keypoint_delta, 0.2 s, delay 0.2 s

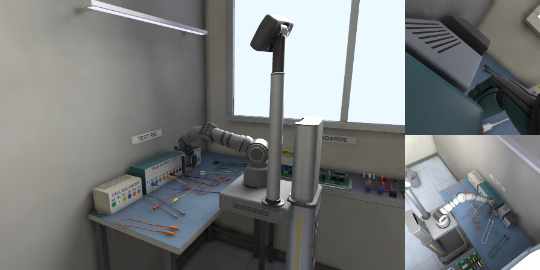R -85 574 1634, -12 99 3, 62 5 79, 6, tips 12 30 104, 19 49 105, 4 49 105. Base. Camera 625, 0 22 98, 100 2 0

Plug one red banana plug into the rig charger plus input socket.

R494499503504500505496499495t504525489i498483492m500491496 B500500500
